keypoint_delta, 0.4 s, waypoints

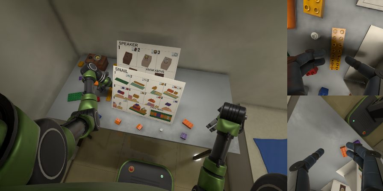R 383 725 254, -7 100 -1, -82 -6 -57, 56, tips 0 -37 145, 12 36 147, -12 36 147. L -248 850 538, 0 100 0, 99 0 -11, 44, tips 0 31 129, 12 -30 131, -12 -30 131. Base. Head 12 59. Camera 1635, 0 86 51, 100 0 0

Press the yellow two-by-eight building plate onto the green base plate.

R500500500497499496504499502t500500500i500500500m500500500 L504524499495500500504500500t500500500i500499500m500499500 B500500499 E500500
